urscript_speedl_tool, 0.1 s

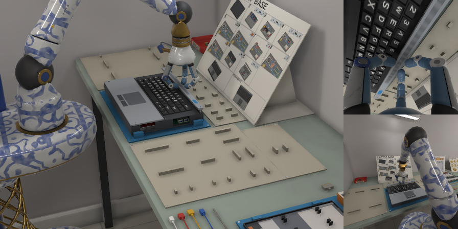R 9 792 1714, 0 100 -1, 95 0 32, 21, tips 0 -20 132, 15 9 132, -15 10 132. Base. Camera 832, -1 46 89, 100 3 0

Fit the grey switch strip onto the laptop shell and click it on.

speedl(in_tool([0.003, 0.000, 0.002, 0.00, 0.00, 0.00]), a=5)
rq_move(223)
set_thumb([0.000, 0.000, 0.000])
set_index([0.000, 0.000, 0.000])
set_middle([0.000, 0.000, 0.000])
set_base([0.000, 0.000, 0.00])
